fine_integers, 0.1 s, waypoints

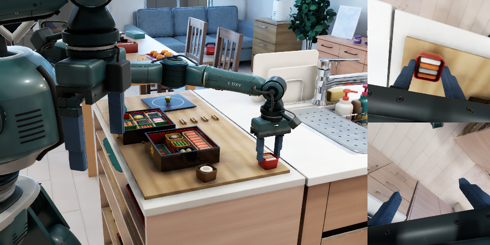R 391 -273 359, 0 0 -100, 0 100 0, 110. L 600 393 50, 0 0 -100, -80 -60 0, 48. Base. Camera 633 -742 590, -23 90 -37, 97 25 0
39148,-27344,35943,0,31412,6,11000,59966,39330,4964,28077,-14075,-15,4847,0,0,0

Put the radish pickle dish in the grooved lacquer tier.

39152,-27347,35904,-1,31412,6,11000,59966,39330,8964,28140,-13948,-13,3395,18,-33,1
